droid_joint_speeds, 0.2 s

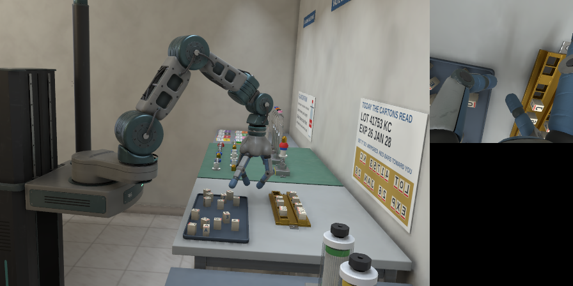R joints 21 -56 25 102 2 54 64, 534 164 66, 0 -3 -100, 87 -49 1, 26, tips 0 -23 158, 124 0 139, 0 23 158, -124 0 138. Torso joints 587. Base. Camera 570 -1082 437, -13 97 -19, 99 14 5

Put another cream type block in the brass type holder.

[0.34, -0.67, -0.42, 0.73, -0.04, -0.27, 1.33, 0.84, 0.000, 0.000, 0.000, 0.000, 0.000, 0.000, 0.000, 0.000, 0.000, 0.000, 0.000, 0.000, -0.001, 0.000, 0.000, 0.00]
